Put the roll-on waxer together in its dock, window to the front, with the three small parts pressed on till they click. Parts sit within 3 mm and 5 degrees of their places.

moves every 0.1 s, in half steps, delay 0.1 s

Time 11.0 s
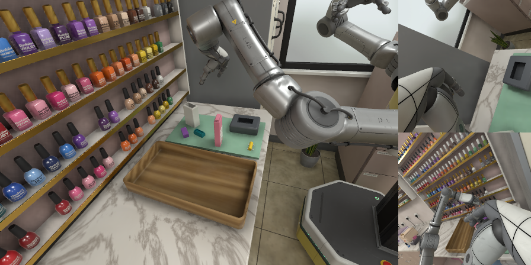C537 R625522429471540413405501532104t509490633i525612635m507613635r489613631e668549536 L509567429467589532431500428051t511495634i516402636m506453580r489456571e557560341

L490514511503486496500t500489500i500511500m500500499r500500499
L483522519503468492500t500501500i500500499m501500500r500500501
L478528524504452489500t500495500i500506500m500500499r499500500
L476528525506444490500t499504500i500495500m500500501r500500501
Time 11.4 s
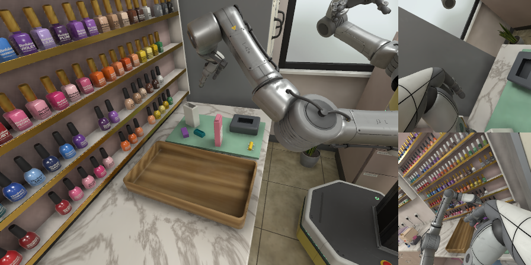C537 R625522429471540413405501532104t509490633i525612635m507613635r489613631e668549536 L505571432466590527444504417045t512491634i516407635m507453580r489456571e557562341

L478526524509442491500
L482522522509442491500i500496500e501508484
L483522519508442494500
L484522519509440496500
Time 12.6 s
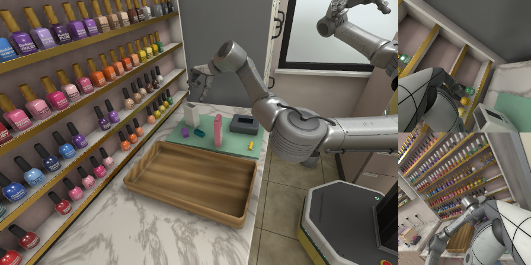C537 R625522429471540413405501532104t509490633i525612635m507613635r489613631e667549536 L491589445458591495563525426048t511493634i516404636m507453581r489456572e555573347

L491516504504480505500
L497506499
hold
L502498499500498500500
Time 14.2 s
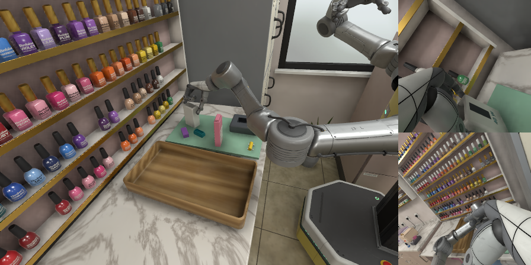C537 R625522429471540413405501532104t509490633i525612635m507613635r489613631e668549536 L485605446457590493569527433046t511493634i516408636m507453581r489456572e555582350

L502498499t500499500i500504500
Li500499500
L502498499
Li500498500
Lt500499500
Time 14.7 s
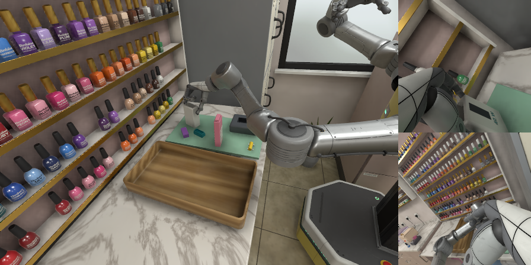C537 R625522429471540413405501532104t509490633i525612635m507613635r489613631e668549536 L485605446457590493569527433045t512492634i516409636m507453581r489456572e555582350

hold
Lt499498500i500505500m500500499r500500499
Lt500503500i500500499
Lt500500499i500503500
Li500499500
L504498498500498500500
Lt501496500
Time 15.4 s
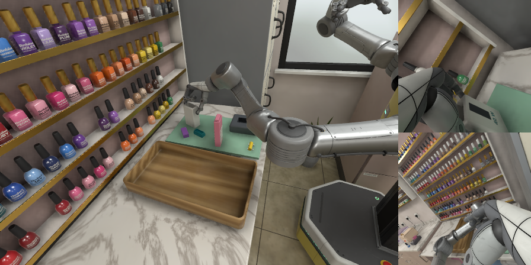C537 R625522429471540413405501532104t509490633i525612635m507613635r489613631e668549536 L485605446457590493569527433044t512492634i516410635m507453580r489456571e555582350

Lt501496500
Lt501496500
Lt500496500i500506500
L505488497t500489500i501514499m500500497r500500497
L513478496t501481499i502521498
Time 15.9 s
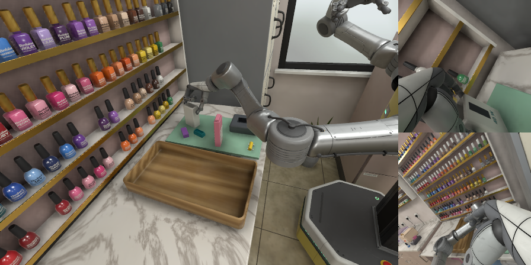C537 R625522429471540413405501532104t509490633i525612635m507613635r489613631e668549536 L485605446457590493569527433041t512489634i516410635m507453580r489456571e555582350

L539466488500496500500t501480498m500500496r500500497
L568458481500490500500t501478497i501519497m500500497r500500497
L584460475500486500500t501478497m500500497r500500497
L587466474499482498500t501479497m500500497r500500497e501478488
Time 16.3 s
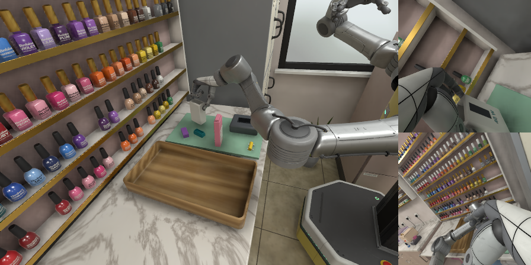C537 R625522429471540413405501532104t509490633i525612635m507613635r489613631e668549536 L498597442458590491573528438039t512488634i516413635m507453575r489456566e555579346

L590472475496478497500t501479498m500500497r500499497
L590474475496476497500t501479498m500500497r500499497
L590474475498476496500t501479498m500500497r500499497
L590476475498476496500t501478498m500500497r500499498e500480518
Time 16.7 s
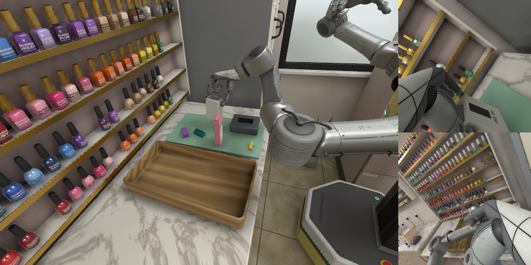C537 R625522429471540413405501532104t509490633i525612635m507613635r489613631e667550536 L516592437461591484583527450039t512489634i516413635m507453571r489455562e555576346

L592480474496478497500t501478498m500499498e502458513
L592482474496478497500t501478497m500499498r500498499e506432513
L585486475496482497500t501478497m500499499e510422506
L576490477496486497500t501479497e512428506
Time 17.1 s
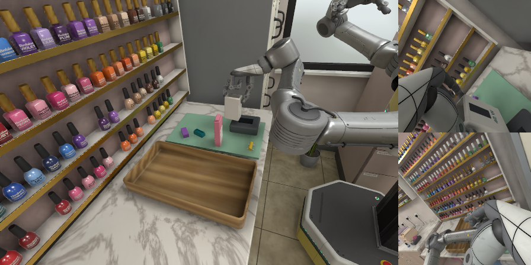C537 R625522429471540413405501532104t509490633i525612635m507613635r489613631e667549536 L535589431465591477589525462040t512488634i516413635m507452568r489453560e556564347

L554500483498490496500t501479497e510450506
L531506490498494496500t501479497e506474508
L513506496499496498500t501479498e503488505
Lt501479498
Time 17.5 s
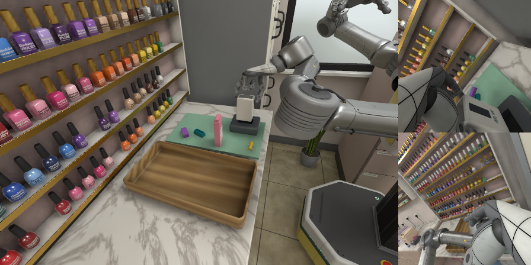C537 R625522429471540413405501532104t509490633i525612635m507613635r489613631e667549536 L542590429467591475591524467040t512489634i516413635m507452568r489453560e557557347

Lt501479498
Lt501478497
L504498500t501478497
L506502508496500502500t501479497e502490519
L511508519494498505500t500479498e506476535
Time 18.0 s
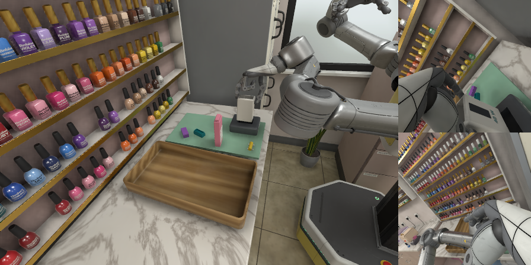C537 R625522429471540413405501532104t509490633i525612635m507613635r489613631e668549536 L543590429467591474591524467040t512489634i516413635m507452568r489453560e558556349

L513510523492498506500t500479498e508470540
L511512519492498506500t500479498e507478539
L505512511494498505500t500478497e504488527
L504512503t500478497i502519498e502494514
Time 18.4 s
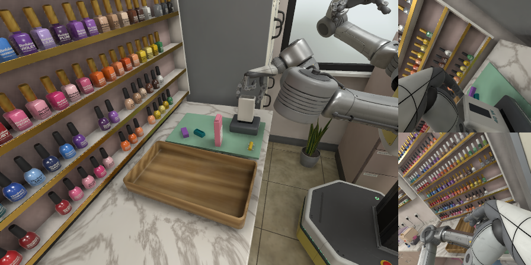C537 R625522429471540413405501532104t509490633i525612635m507613635r489613631e668549536 L544593433464588468591526467040t512489634i516413635m507452568r489453560e559551356

L507506501t500478497e503490507
L514502502t500479497e506482508
L512500501503500496500t500479497e505484502
L503502496504502494500t500480497i502521497e504486489
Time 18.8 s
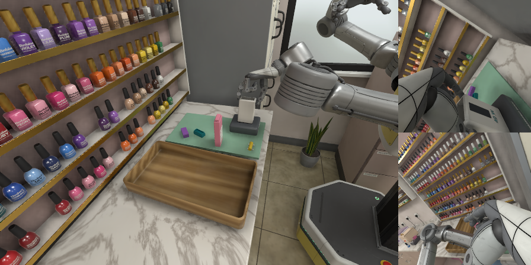C537 R625522429471540413405501532104t509490633i525612635m507613635r489613631e667549536 L546595434463587468591526467039t512488634i516412635m507452568r489453560e560547357

L494508492505502493500t500480497e501494479
L489512490507502492500t500480497e502496477
L491516491t500480497e503492483
L497514495t500480497i501520497e502492495
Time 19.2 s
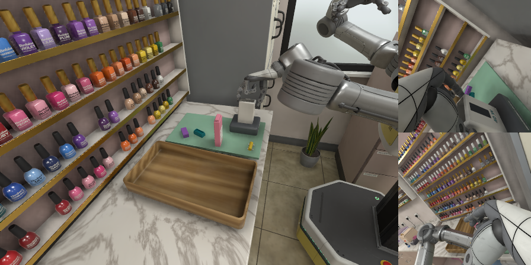C537 R625522429471540413405501532104t509490633i525612635m507613635r489613631e668549536 L544598433467590472592523467039t512488634i517412635m507452568r489453560e561545353

L502512499t500480497e499500503
L502508499t500479498e499504503
L502504499t500479498
Lt500479498
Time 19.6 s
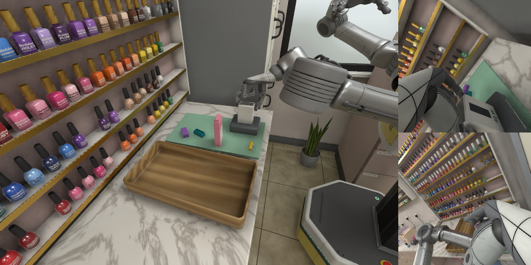C537 R625522429471540413405501532104t509490633i525612635m507613635r489613631e668550536 L544600433467590472592523467040t512488634i516412635m507452568r489453560e561545353

Lt500480498
Lt500480498
L502498499t500479497
Lt500479498
Lt500479498
Lt500479497
L502498499t500479497
Lt500479497
Lt500479497
Lt500479497
Lt500479497
Lt500489499i501511499
Lt500499500i500501500
Lt500501500i500499500
hold
Li500499500
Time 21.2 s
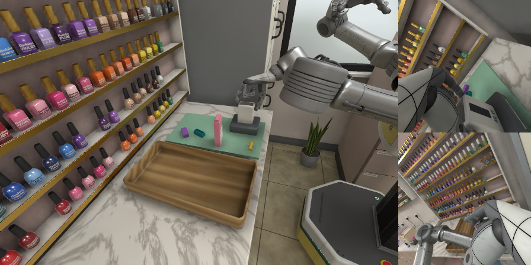C537 R625522429471540413405501532104t509490633i525612635m507613635r489613631e668549536 L544600433467590472592523467043t512490634i516410635m507452568r489453560e561545353

Lt500501500
Lt499504500i500496500
hold
Lt500502500m500500501
Li500498500m500501506r500502505
L502494499t500499500
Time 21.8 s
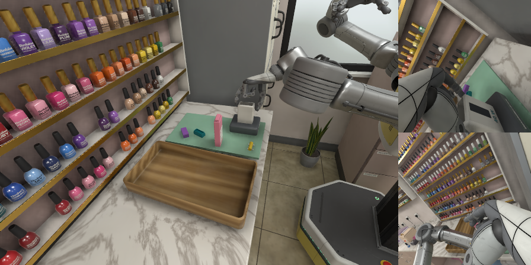C537 R625522429471540413405501532104t509490633i525612635m507613635r489613631e668549536 L544600433467590472592523467048t511493634i516406635m507452568r489453560e561545353

L504484500m500500507r500501506
L498464496499498498500t500498500i500504500m500500508r500502507
L480440485t501495500i500508500m500500506
L458432472498496496500t501492500i500510500
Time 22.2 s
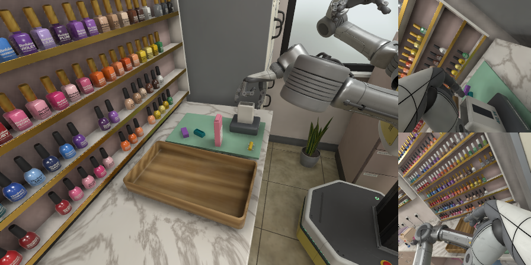C537 R625522429471540413405501532104t509490633i525612635m507613635r489613631e667549536 L543595432468590472592522468045t512492634i516408635m507453579r489456569e562542351

L439446456495494494500t500501500i500511500
L427464449494494492500i500511500e507490454
L422478444495494494500t500498500i500501500e505498455
L425488445496494495500t501488499i501504499m500500498r500499498e502506463
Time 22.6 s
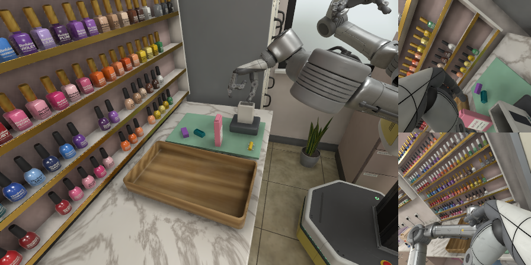C537 R625522429471540413405501532104t509490633i525612635m507613635r489613631e668549536 L532585425473591468594517470038t512490634i516420635m507453580r489457571e564539343

L434500450496494495500t500499500i500503500m500501500r500499500e501512469
L450506460496496497500t500501500m500500501r500500501
L469510473t500500501i499502500m500500501
L487510486498500501500t501493500
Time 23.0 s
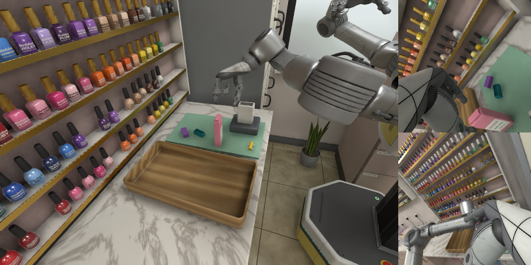C537 R625522429471540413405501532104t509490633i525612635m507613635r489613631e668550536 L518585414479591464596512474032t513486634i517423635m507453580r489456571e564541336

Lt502490500i500501500
L502500499t500497500i500502500
Lt500491498i501511498m500500498r500500498
Lt500499500i500501500m499500500r499500500
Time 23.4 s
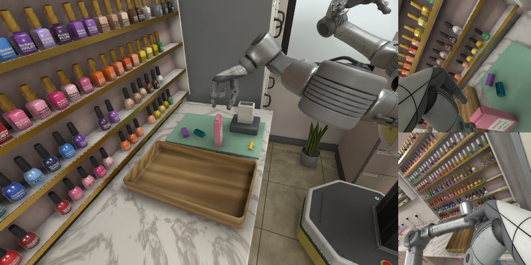C537 R625522429471540413405501532104t509490633i525612635m507613635r489613631e667550536 L516587412479590463596512474023t514478634i516425635m507453580r489457572e564542335

L502502499m500500501r500500501
L499514498t500494500i500503500m500499500r500500499
L496526495t500500501i499498500m500500501r501500500
L491538491500498500500t500499500
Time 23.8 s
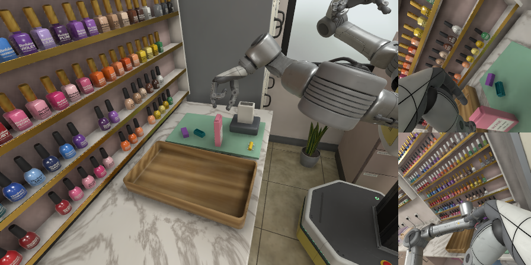C537 R625522429471540413405501532104t509490633i525612635m507613635r489613631e667550536 L515589412478590463596512474016t515473634i517429635m507453580r489457571e563543334

L490542489t500501500m500500501r500500501
L492536488
L495528489t501496500i500502500
L497518493t501495500i500504500
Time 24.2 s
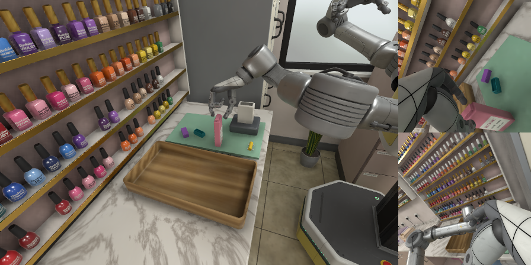C537 R625522429471540413405501532104t509490633i525612635m507613635r489613631e667550536 L513597410479590463596512474018t515474634i516425635m507453581r489457571e562548333

L499510494
L501504497t501496500i500504500
L502500499i500504500
Lt500497500i500504500
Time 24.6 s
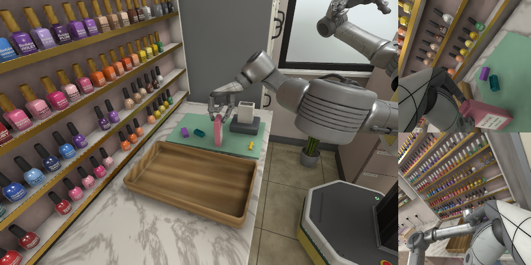C537 R625522429471540413405501532104t509490633i525612635m507613635r489613631e667550536 L513599409479590463596512474011t515468634i516430635m507453581r489457571e562549332

L502498499t500501500i500502500
Lt500494498i501506498m500500499r500500499
Lt501487496i502513496m500500496r500500497
L502490499t502480494i503518494e502492504
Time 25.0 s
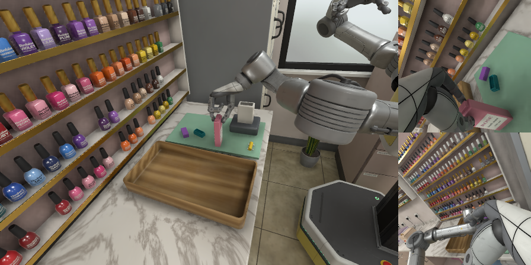C537 R625522429471540413405501532104t509490633i525612635m507613635r489613631e667550536 L513600409479590463596512474008t516467634i517432635m507453579r489457570e562549332

L504476500t502481494m500500496r500500497e504486503
L511454504501512502500t502481494m500500497r500500497e509480491
L521430512500536500500t502481494m500500497r500500497
L531420518500554500500t502481494m500500497r500500497
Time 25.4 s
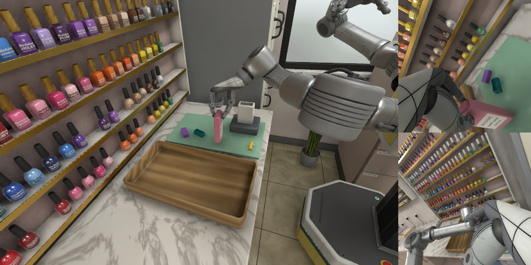C537 R625523429471540413405501532104t509490633i525612635m507613635r489613631e667550536 L514591410475590466592512464007t516466634i517433635m507452575r489456566e564544329

L536424520500562500500t502482494m500500497r500499497
L537438522500564500500t502482494m500500497r500499497
L535446523500566500500t502482494m500500497r500499497
L535450523500566500500t502482494m500500497e522488458
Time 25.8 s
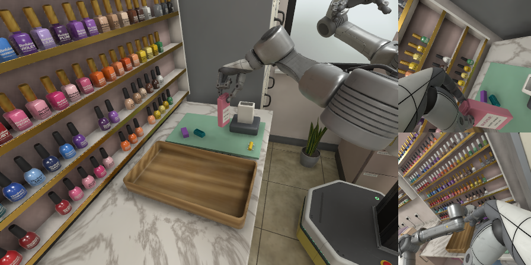C537 R625522429471540413405501532104t509490633i525612635m507613635r489613631e668550536 L521578416461590480566512426007t516466634i517433635m507452571r489455562e569541318

L537452522500566500500t502482494m500499497r500499498
L538452524500566500500t502482494
L539454526499566498500t502482494i503518494r500498499
L540456527499566498500t502482494
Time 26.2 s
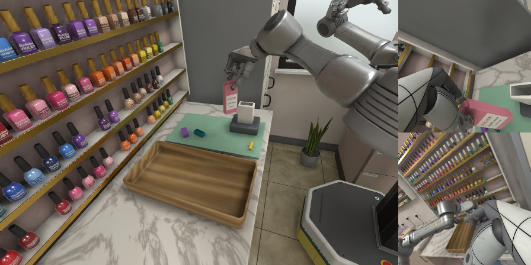C537 R625522429471540413405501532104t509490633i525612635m507613635r489613631e667550536 L528568422456590499525511404008t516466634i517433635m507451568r489454560e573539312

L542456531501566497500t502482494
L545462534501562497500t501482494
L549476537499556498500t501482494
L540494532500544500500t501482494e487502524
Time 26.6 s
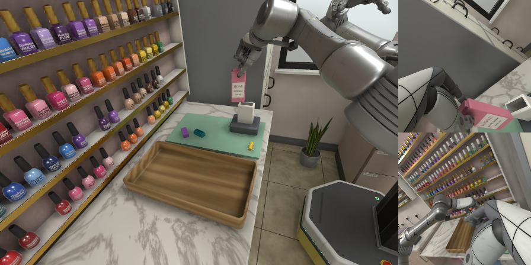C537 R625522429471540413405501532104t509490633i525612635m507613635r489613631e667550536 L537561429461590517480510402008t516466634i517433635m507451568r489453560e572538315

L522512518502528499500t501482494
L509518505501516497500t501482494
Lt502482494
Lt502482494
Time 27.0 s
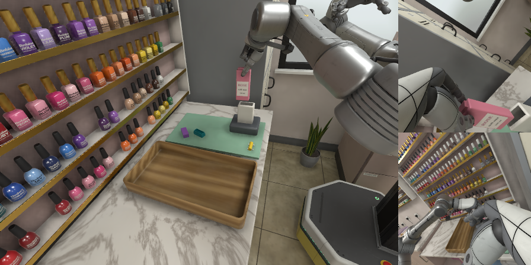C537 R625522429471540413405501532104t509490633i525612635m507613635r489613631e667549536 L540564432464591523467511406008t516466634i517433635m507451568r489453560e571540316

Lt502482494
Lt502482494
L509500500497500504500t502482494
L522506500495498507500t502482494
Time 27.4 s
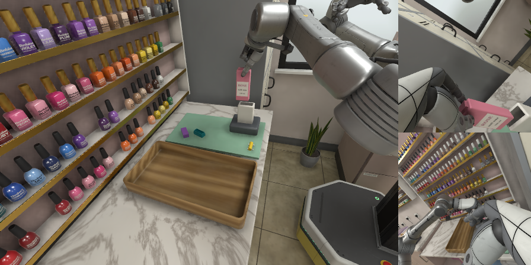C537 R625522429471540413405501532104t509490633i525612635m507613635r489613631e668549536 L540564432464590523467510406008t516466634i517433635m507451568r489453560e571539316

L532512502492498511500t502482494
L530514503493498512500t502482494
L521516503494498510500t502482494
L511514499t502482494
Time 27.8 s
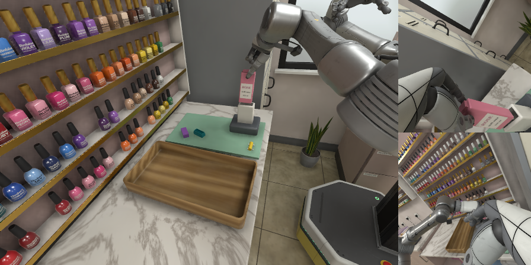C537 R625522429471540413405501532104t509490633i525612635m507613635r489613631e667549536 L545568432457589517468502405008t516466634i517433635m507451568r489453560e571538316

L507508501t502482494
L512504503t502482494
L512502503502502499500t502482494
L505502496506502495500
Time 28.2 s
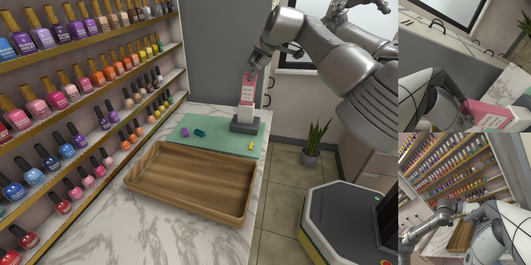C537 R625522429471540413405501532104t509490633i525612635m507613635r489613631e667549536 L547569433457588517468502405008t516466634i517433635m507451568r489453560e571539316

L493504490509500491500
L484506485511500490500
L485506487509500491500
L494502492
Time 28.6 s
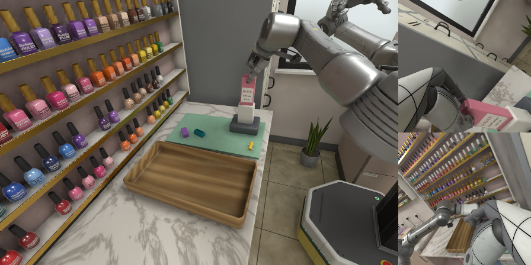C537 R625522429471540413405501532104t509490633i525612635m507613635r489613631e667550536 L544571431462590523468511406008t516466634i517433635m507451568r489453560e572542312

hold
hold
hold
L502506499
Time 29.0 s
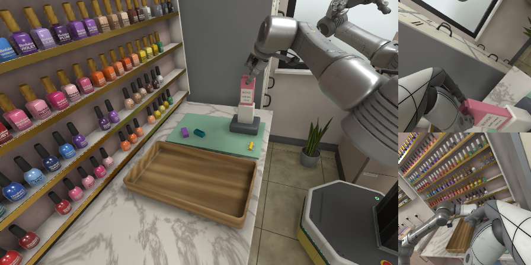C537 R625522429471540413405501532104t509490633i525612635m507613635r489613631e668549536 L544571431463590524468512406008t516466634i517433635m507451568r489453560e572542311

L502514499
L502530499e499506498
L504540500
L504546498
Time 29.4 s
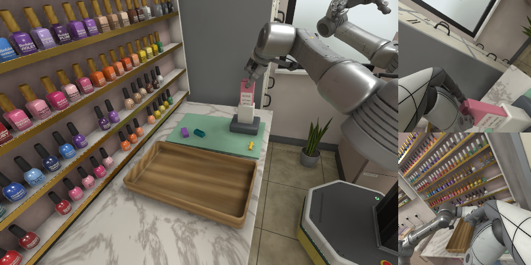C537 R625522429471540413405501532104t509490633i525612635m507613635r489613631e667550536 L544577431463590524468512406008t516466634i517433635m507451568r489453560e572543311

L502548499
L502548499
L503546501
L502540499
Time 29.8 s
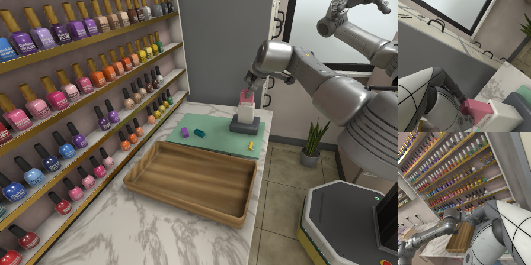C537 R625522429471540413405501532104t509490633i525612635m507613635r489613631e667550536 L544587430463590524468512406008t516466634i517433635m507451568r489453560e571546310

L502532499
L504520498
L504510500t502486496i501513496
L502502499t501495499i501505499
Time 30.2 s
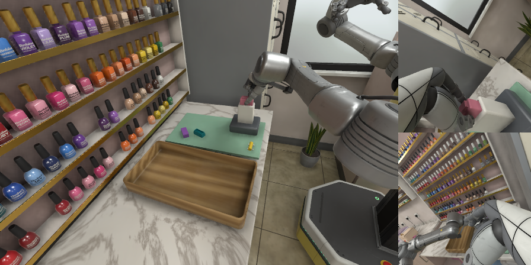C537 R625522429471540413405501532104t509490633i525612635m507613635r489613631e667550536 L544593430463590524468512406008t516466634i517433635m507451568r489453560e570549309

Lt500501500i501500500
Li501499500
Lt500501500
Lt500501500i500499500
Lt500503500i500498500
L503498501t500503500i500497500
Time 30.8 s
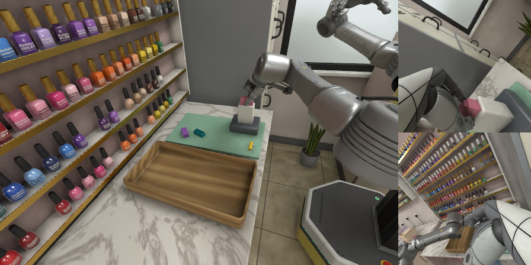C537 R625522429471540413405501532104t509490633i525612635m507613635r489613631e667550536 L544593430463590524468512406012t515469634i518430635m507451568r489453560e570550309

Lm500500501
Lt500502500i499498500m500501506r500502505
Lm500502508
Lt500502500i499499500m500501508r500501506
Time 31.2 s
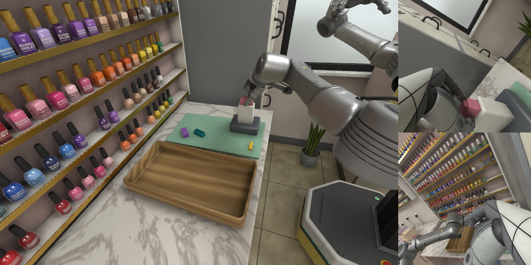C537 R625522429471540413405501532104t509490633i525612635m507613635r489613631e667550536 L544593430463590524468512406016t515472634i517427635m507453573r489455564e570550310

Lm500500506r500501506
Lm500500502r500501505
Lm499500502r500501504
L502496499i500499500m499500502
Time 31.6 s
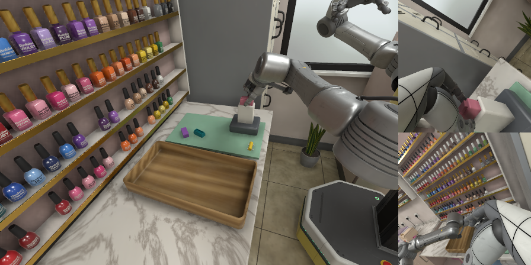C537 R625522429471540413405501532104t509490633i525612635m507613635r489613631e667550536 L544593430463590524468512406017t515473634i516426635m507453578r489456570e570550310

L504486498
L502472495e504486500
L488452488498504501500t500501500e507478501
L465442483498510501500
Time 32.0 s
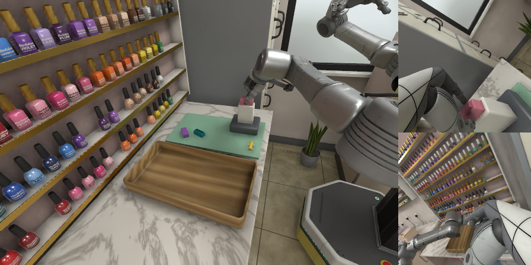C537 R625522429471540413405501532104t509490633i525612635m507613635r489613631e667550536 L543588429463590524467511406018t515473634i517425635m506453580r489456571e571547309

L438466481498516501500
L417504480496518502500
L409532482496518502500
L410542483495520503500
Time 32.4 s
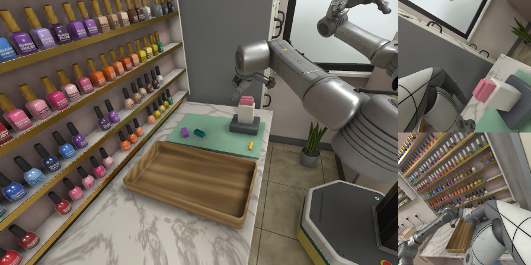C537 R625522429471540413405501532104t509490633i525612635m507613635r489613631e668550536 L527587425466590527455509411018t515474634i517425635m506453580r489456571e568551312

L414546483495522503500
L418550486495522504500
L419554488497520504500e470540557
L421556489497518504500e470540563
